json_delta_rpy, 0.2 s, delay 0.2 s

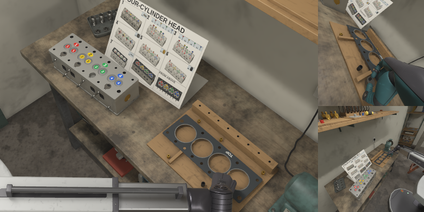R 693 -187 32, 1 0 -100, 73 69 0, 2, tips 18 30 104, 18 63 105, 7 32 75, -8 29 68, -17 30 59. Base. Camera 266 -555 1274, 29 51 -81, 87 -50 0

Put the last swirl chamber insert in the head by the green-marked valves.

{"arm": {"position": {"x": -5.4, "y": 45.4, "z": 11.9}, "rotation": {"roll": -0.1, "pitch": 0.1, "yaw": -6.1}, "grip": 0.00, "middle": {"middle_x": 0.0, "middle_y": 0.2, "middle_z": 1.4}, "ring": {"ring_x": 0.0, "ring_y": -0.5, "ring_z": 1.2}, "little": {"little_x": 0.7, "little_y": -0.5, "little_z": 1.6}}}
